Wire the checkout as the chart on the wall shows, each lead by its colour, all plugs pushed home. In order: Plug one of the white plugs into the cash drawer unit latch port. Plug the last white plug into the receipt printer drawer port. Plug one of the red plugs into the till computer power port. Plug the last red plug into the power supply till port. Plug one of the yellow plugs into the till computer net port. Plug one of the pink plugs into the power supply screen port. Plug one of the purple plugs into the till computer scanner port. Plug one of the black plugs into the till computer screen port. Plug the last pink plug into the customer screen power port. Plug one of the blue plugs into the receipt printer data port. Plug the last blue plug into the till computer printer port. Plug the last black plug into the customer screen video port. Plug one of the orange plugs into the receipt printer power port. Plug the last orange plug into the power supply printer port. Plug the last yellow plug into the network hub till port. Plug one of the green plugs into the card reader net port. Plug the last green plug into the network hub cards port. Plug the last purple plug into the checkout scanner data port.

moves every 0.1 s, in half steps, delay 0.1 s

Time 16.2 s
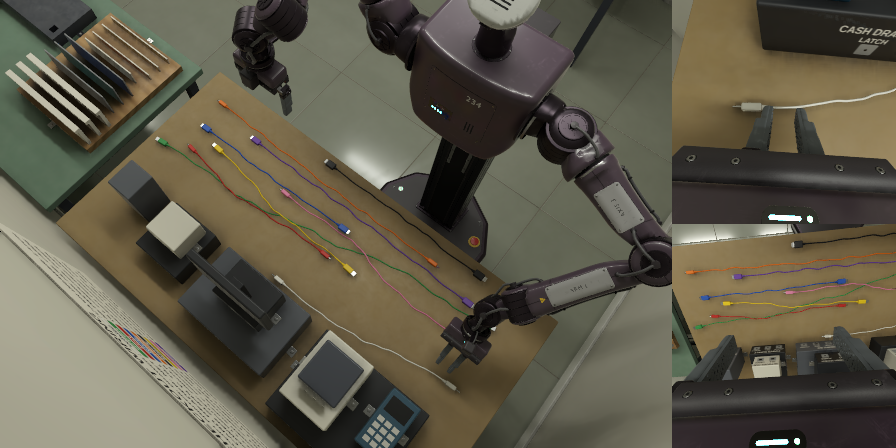C570 R460763420500600500576500435110e498692487 L565861283458577452424500566025e656760321

L505488509
hold
L501500502
hold
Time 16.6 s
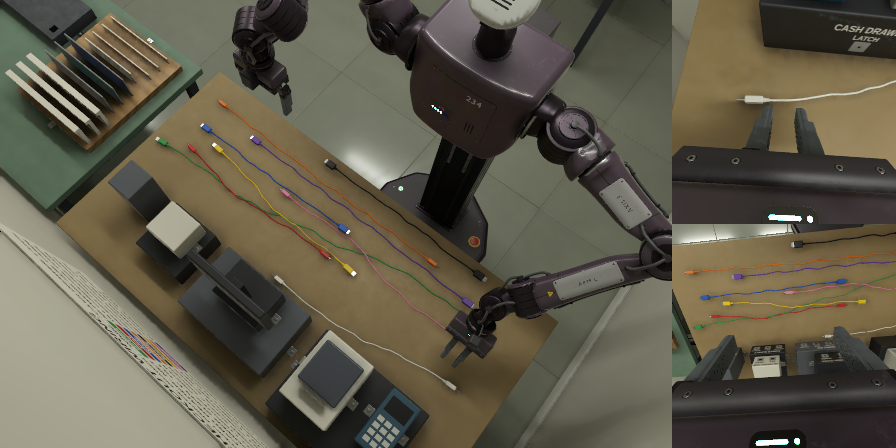C570 R460763419500600500576500435110e498691486 L566858285458577452424500566025e659759323

hold
hold
L503498503
L504498505
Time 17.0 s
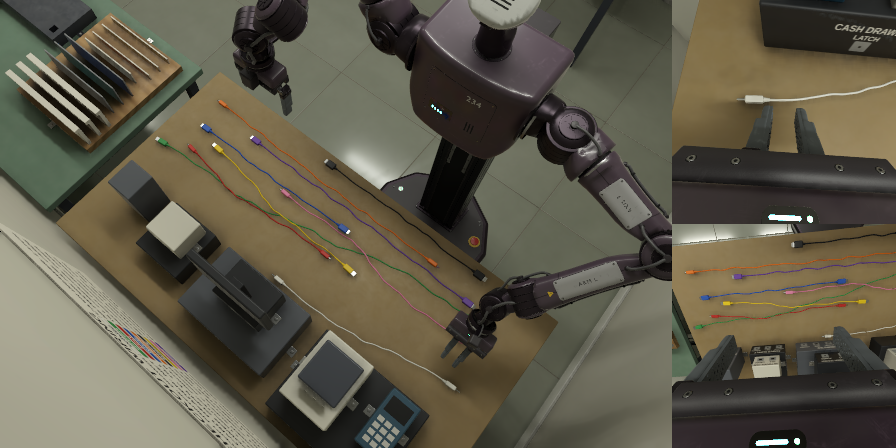C570 R460763419500600500576500435110e498692487 L567858285458577452424500566025e659759323

hold
hold
L500498503
hold
L500498500500492500500
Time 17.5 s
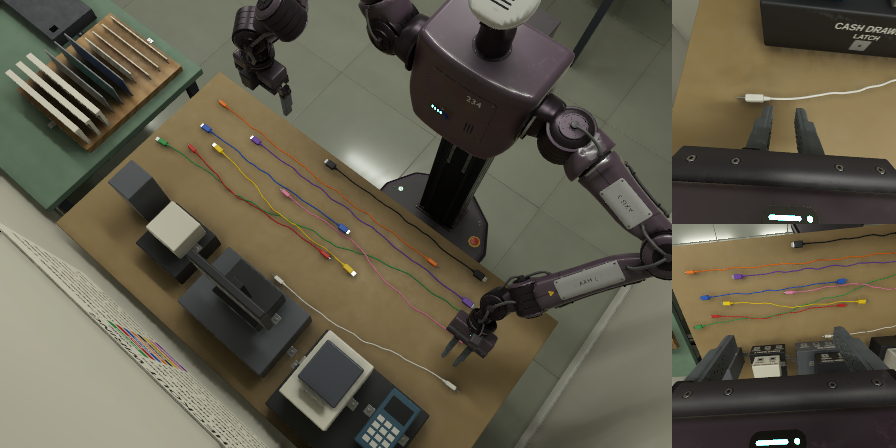C570 R460763419500600500576500435110e498692487 L567858285458577452424500566025e659759324

L499498496500480500500
L495500491500468500500
L494502490500456500500
L494502490499450498500
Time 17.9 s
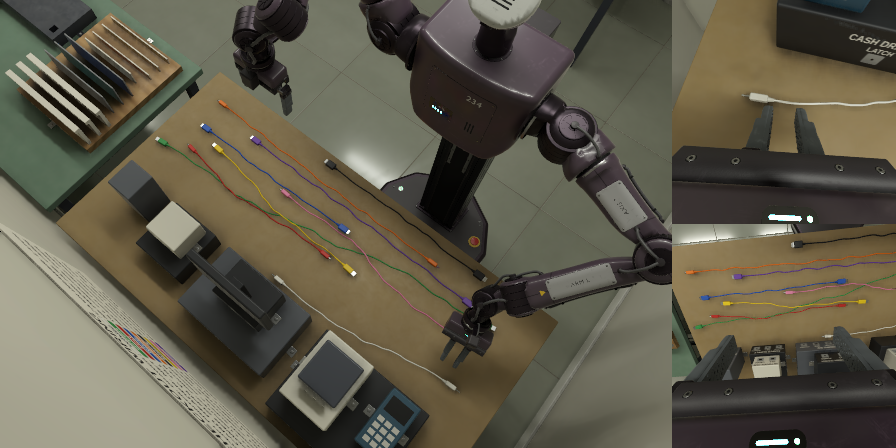C570 R460763419500600500576500435110e498692487 L566858283468577445414500550025e656760321

L495502488499448498500
L495500488500446500500e415526473
L496500490500446500500
L495500491499448498500
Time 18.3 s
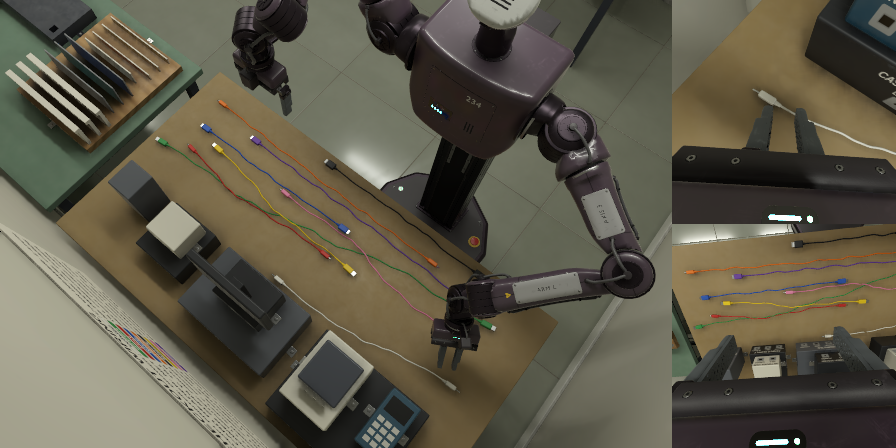C570 R460763419500600500576500435110e498691487 L565859281491577436401499513025e641764315

L496502493500448497500
L498500494500450500500
L497502497500456500500e415520503
L497504500502460499500e400478498
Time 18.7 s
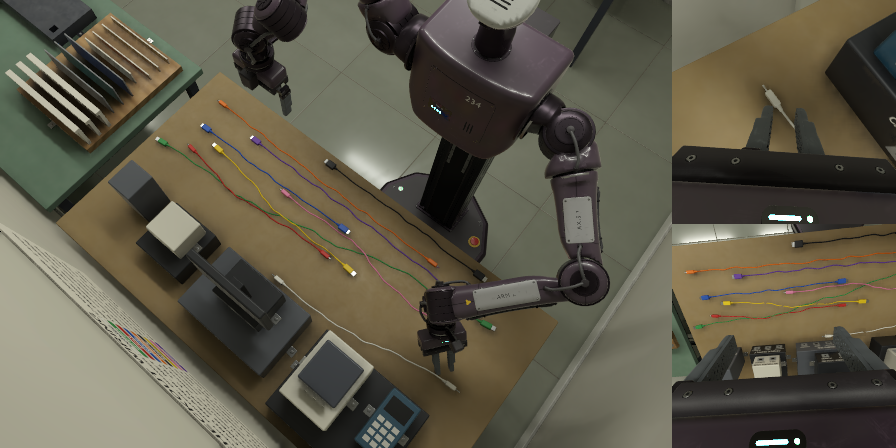C570 R460763419500600500576500435110e498691487 L563859279515577438403499475025e622774314

L496502498502456499500e382446499
L498498494499450498500e377446512
L498496494499446498500e386464525
L496498495500448500500e399480533
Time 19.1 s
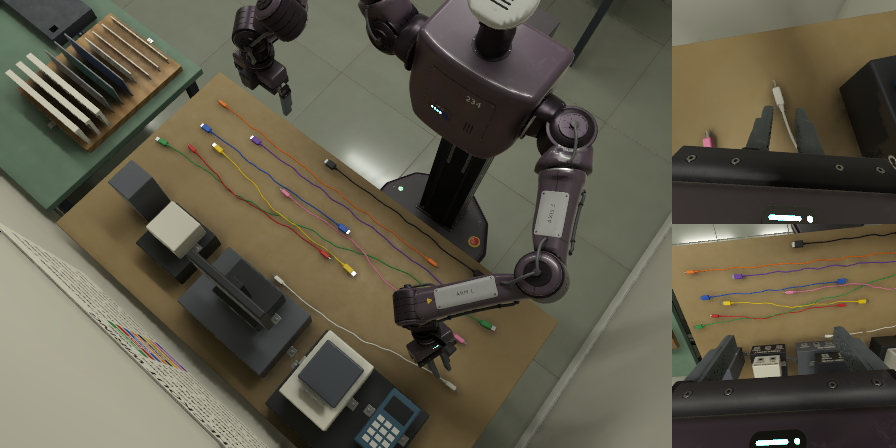C570 R460763420500600500576500435110e498691487 L562860278537576447418500443025e599765314

L495498497500458500500e421490535
L497498500500472500500
L501498502500486500500e472506517
hold
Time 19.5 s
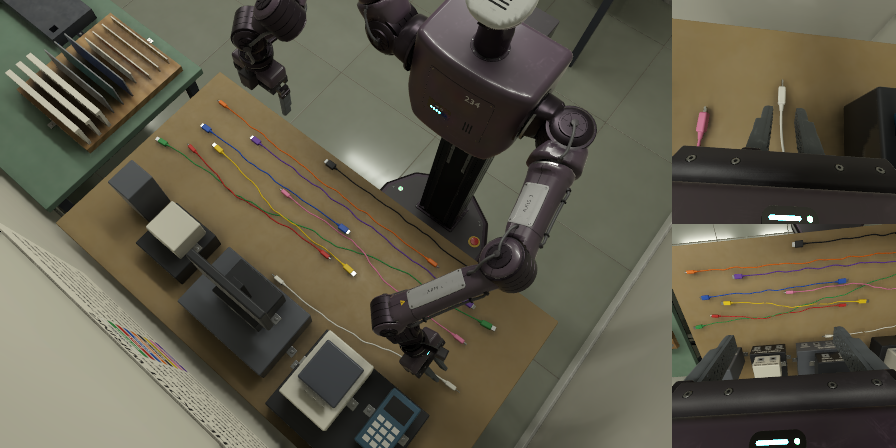C570 R459763420500600500576500435110e498691487 L561860277550576459437500422025e583763320

hold
hold
L519520489
L534540475501498502500
